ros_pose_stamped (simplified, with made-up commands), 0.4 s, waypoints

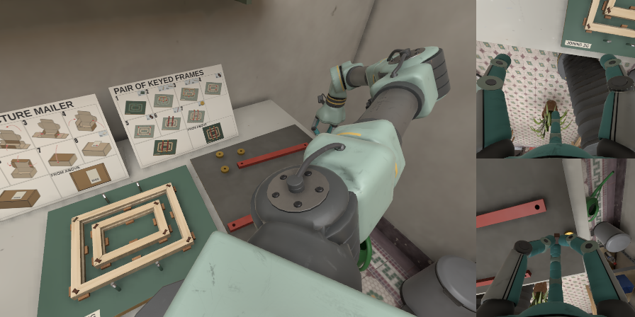R 39 -801 89, -1 -1 -100, -100 -7 1, 2, tips 0 -8 147, 10 7 147, -6 3 146. L 444 85 279, 0 0 -100, 0 -100 0, 142, tips 0 82 147, 71 -41 147, -71 -41 147. Base. Head -65 44. Camera 58 -78 619, 30 -65 -70, -91 -42 0
right_pose: {position: {x: 0.0388, y: -0.8005, z: 0.0891}, orientation: {x: 0.730, y: -0.683, z: 0.001, w: 0.005}}
right_gripper: {position: 0.0019}
right_thumb: {thumb_x: 0.0000, thumb_y: -0.0084, thumb_z: 0.1468}
right_index: {index_x: 0.0097, index_y: 0.0071, index_z: 0.1468}
right_middle: {middle_x: -0.0056, middle_y: 0.0031, middle_z: 0.1459}
left_pose: {position: {x: 0.4438, y: 0.0851, z: 0.2792}, orientation: {x: -1.000, y: 0.000, z: 0.001, w: 0.001}}
left_gripper: {position: 0.1421}
left_thumb: {thumb_x: 0.0000, thumb_y: 0.0820, thumb_z: 0.1466}
left_index: {index_x: 0.0711, index_y: -0.0410, index_z: 0.1465}
left_middle: {middle_x: -0.0711, middle_y: -0.0410, middle_z: 0.1465}
base: {forward: 0.0000, left: 0.0000, turn_left: 0.000}
head: {pan: -1.141, tilt: 0.772}

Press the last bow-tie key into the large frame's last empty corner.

right_pose: {position: {x: 0.1111, y: -0.7247, z: 0.1117}, orientation: {x: 0.713, y: -0.701, z: 0.002, w: 0.002}}
right_gripper: {position: 0.0000}
right_thumb: {thumb_x: 0.0000, thumb_y: -0.0015, thumb_z: 0.1428}
right_index: {index_x: 0.0007, index_y: 0.0001, index_z: 0.1418}
right_middle: {middle_x: 0.0003, middle_y: 0.0001, middle_z: 0.1419}
left_pose: {position: {x: 0.4441, y: 0.0850, z: 0.2788}, orientation: {x: -1.000, y: 0.000, z: 0.001, w: 0.000}}
base: {forward: 0.0001, left: -0.0001, turn_left: 0.000}
